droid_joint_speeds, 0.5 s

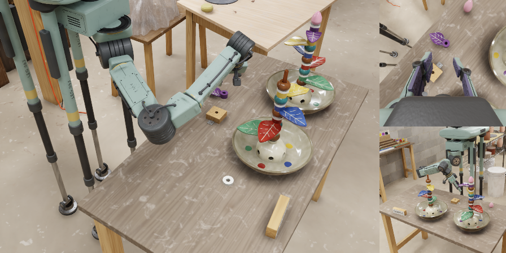R joints 35 79 -71 118 112 -91 -46, 545 240 156, -33 39 -86, 76 65 0, 47. Torso joints 592. Base. Camera 1083 -851 998, -40 63 -67, 84 55 0

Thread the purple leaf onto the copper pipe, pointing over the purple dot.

[-0.40, -0.11, -0.19, -0.19, -0.11, -0.09, -0.51, 0.60, 0.001, 0.000, 0.000, 0.000]
